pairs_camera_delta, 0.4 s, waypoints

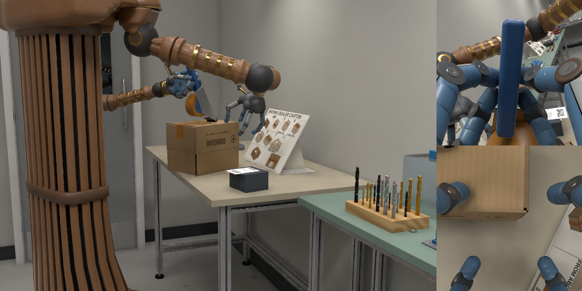R 107 -95 2204, -40 78 48, 92 37 15, 121, tips 0 -71 179, 69 0 179, -1 70 179, -69 0 179. L -111 -296 2124, 64 -5 -77, -74 -34 -59, 24, tips 0 24 178, 23 -2 177, 9 -19 175, -17 5 175. Base. Camera 467, 0 -99 -16

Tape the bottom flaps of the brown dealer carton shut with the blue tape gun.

R: position x=-7 y=+9 z=-7 rotation rx=-0.4 ry=+0.8 rz=-2.3 grip=-15 thumb thumb_x=+0 thumb_y=+15 thumb_z=-2 index index_x=+0 index_y=+0 index_z=+0 middle middle_x=+0 middle_y=+0 middle_z=+0 ring ring_x=+0 ring_y=+0 ring_z=+0 | L: position x=+2 y=+3 z=+3 rotation rx=+0.0 ry=-0.5 rz=+0.6 grip=-15 thumb thumb_x=+0 thumb_y=-19 thumb_z=-10 index index_x=-23 index_y=+11 index_z=-14 middle middle_x=-15 middle_y=+21 middle_z=-13 ring ring_x=+18 ring_y=-9 ring_z=-12 | base forward=+12 left=+0 turn_left=+0.0
